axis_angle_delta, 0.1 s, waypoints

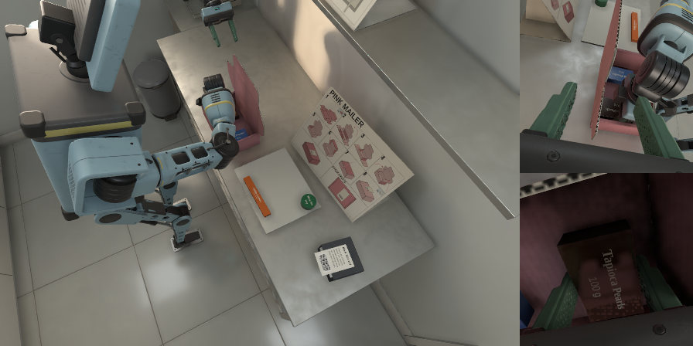R 450 99 20, 13 1 -99, 1 100 1, 57. L 531 209 304, -3 -81 -58, -100 2 2, 60. Base. Camera 235 -677 1071, 19 39 -90, 90 -44 0

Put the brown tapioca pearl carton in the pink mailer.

right position: 0.0 -0.1 0.0; rotation: -0.60 0.73 -0.33 0.3; gripper: 6.7
left position: 0.0 0.0 0.0; rotation: -0.41 -0.43 -0.80 0.3
base: 0.0 0.0 0.0
